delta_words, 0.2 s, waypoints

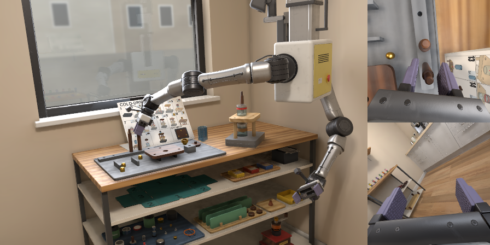R 497 662 1433, -56 -5 -82, -72 52 46, 94. L -275 416 1816, -49 87 -12, -24 0 97, 37. Base. Camera 1344, -1 21 98, 100 6 0

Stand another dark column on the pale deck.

R right 0 L up 1 close 37 B500500500
